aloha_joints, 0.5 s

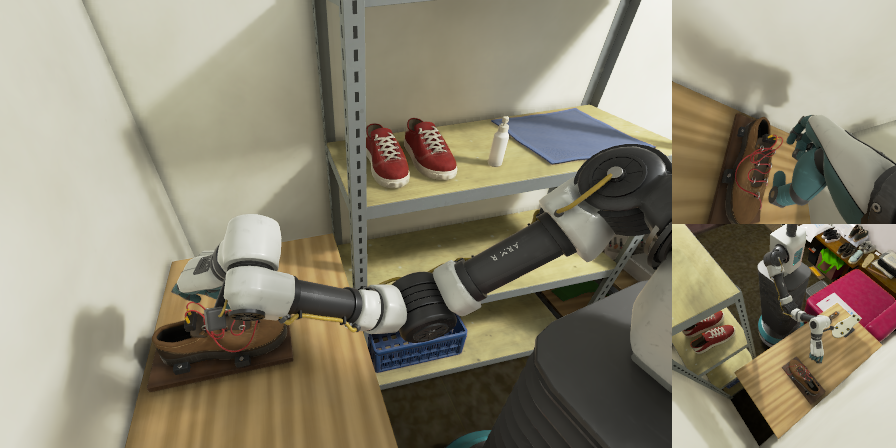R joints 44 15 84 -15 -91 17, 586 -430 247, -2 -23 -97, 84 -53 11, 28, tips 16 17 107, 16 77 108, 6 44 74, -10 40 66, -21 39 60. Torso joints 371. Base. Camera 501 34 734, -26 -74 -62, -93 37 -6
[0.761, 0.267, 1.474, -0.270, -1.589, 0.297, 0.29, 0.016, 0.017, 0.107, 0.016, 0.077, 0.108, 0.006, 0.044, 0.074, -0.010, 0.040, 0.066, -0.021, 0.039, 0.060, 0.371, 0.000, 0.000, 0.000]

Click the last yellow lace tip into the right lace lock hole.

[0.755, 0.239, 1.573, -0.293, -1.692, 0.274, 0.29, 0.015, 0.017, 0.107, 0.016, 0.077, 0.108, 0.006, 0.044, 0.074, -0.010, 0.040, 0.065, -0.021, 0.039, 0.060, 0.371, 0.000, 0.000, 0.000]
